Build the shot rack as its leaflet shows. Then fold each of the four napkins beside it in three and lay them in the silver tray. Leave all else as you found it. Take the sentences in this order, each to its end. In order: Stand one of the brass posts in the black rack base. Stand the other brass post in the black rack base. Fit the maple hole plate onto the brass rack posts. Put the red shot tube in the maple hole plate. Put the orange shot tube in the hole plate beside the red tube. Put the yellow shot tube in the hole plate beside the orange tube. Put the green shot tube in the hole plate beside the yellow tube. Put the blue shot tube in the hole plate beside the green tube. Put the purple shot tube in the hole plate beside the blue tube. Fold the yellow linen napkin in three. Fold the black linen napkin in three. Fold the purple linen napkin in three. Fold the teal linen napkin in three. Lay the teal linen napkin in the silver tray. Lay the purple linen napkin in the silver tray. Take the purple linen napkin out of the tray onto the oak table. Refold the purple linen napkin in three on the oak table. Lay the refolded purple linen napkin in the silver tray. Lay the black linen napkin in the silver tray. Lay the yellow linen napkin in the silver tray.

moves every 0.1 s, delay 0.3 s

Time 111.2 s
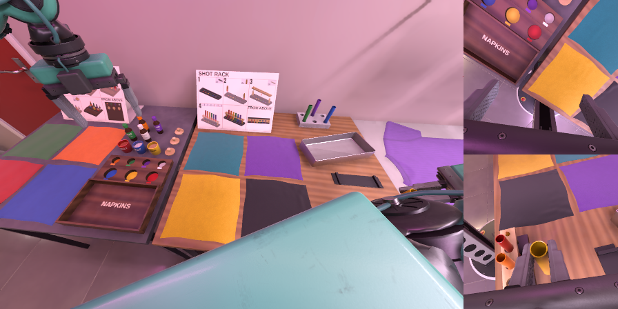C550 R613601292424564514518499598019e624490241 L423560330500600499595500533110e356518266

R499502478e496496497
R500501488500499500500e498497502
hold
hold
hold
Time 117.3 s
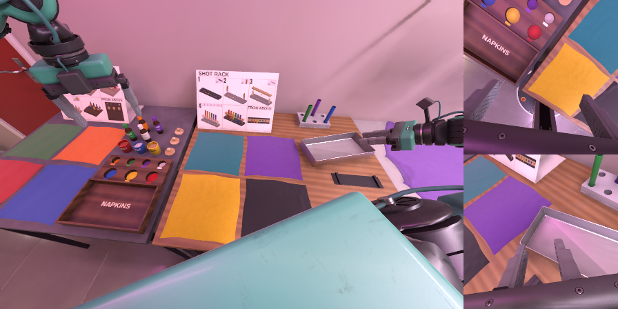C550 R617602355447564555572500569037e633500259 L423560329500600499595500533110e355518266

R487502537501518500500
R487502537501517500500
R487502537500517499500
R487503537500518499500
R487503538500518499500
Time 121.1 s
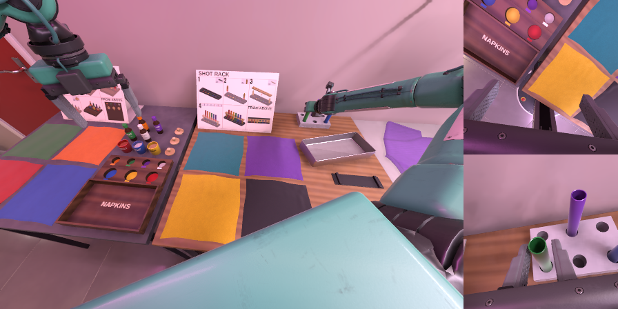C550 R604624432509563577599499489029e626535319 L423560329500600499595500533110e356518266

R499498499
R499498499500500500496
hold
R500498498500500500496
hold
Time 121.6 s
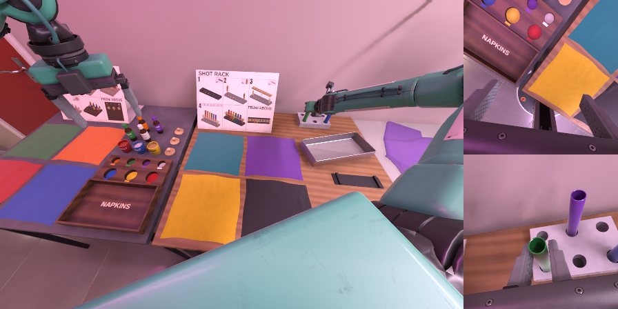C550 R604624432509564577599499489021e625534319 L423560329500600499595500533110e356518266

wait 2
R499491499
R499481498
R499469495
R499462489e503478487
R498465475e512484477
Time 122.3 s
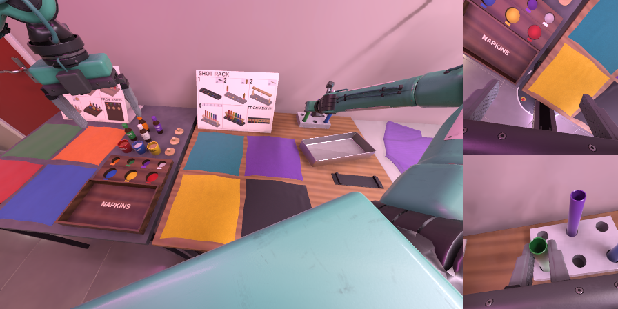C550 R604623432509564577599499489019e625533318 L423560329500600499595500533110e355518265

R498473462500500499500e519490468
R498480457e518490466
R498484455500498500500e512484468
R500487454500494500500e506474467
R503490454500490500500e503470465
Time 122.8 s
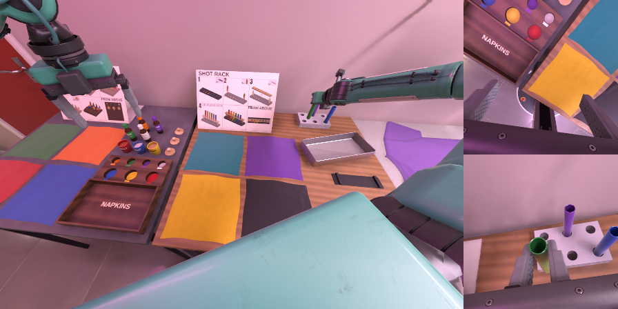C550 R604607423509564577599499490019e631525306 L423560329500600499595500533110e356518266

R507494456500486500500e503474464
R509497460499484500500e503480466
R509499462499483500500
R509499463499482500500
R509498463499482500500
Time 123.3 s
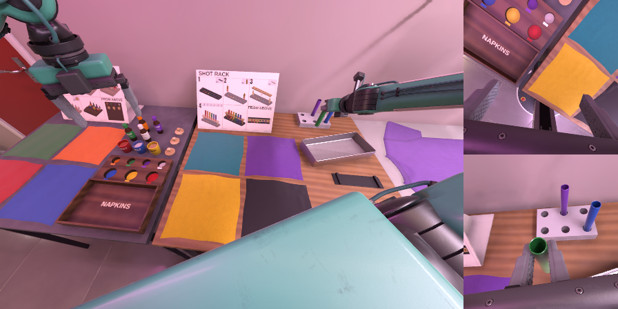C550 R604601399498563578600499504019e636513286 L423560329500600499595500533110e356518266

R509498463500482500500
R509499462500482500500
R510499462499482500500
R510498461499483500500
R510498460500483500500e496492482
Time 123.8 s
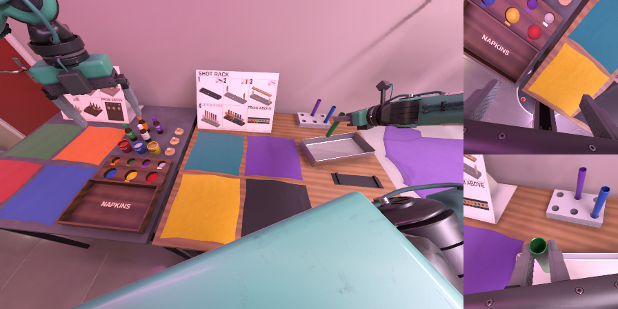C550 R608601380473564572593499536019e637507268 L423560329500600499595500533110e356518266

R509498458500482500500e496493484
R509499456499482500500e496494485
R509499454499482500500e496494485
R510499452500482500500e496494485
R509500450500483500500
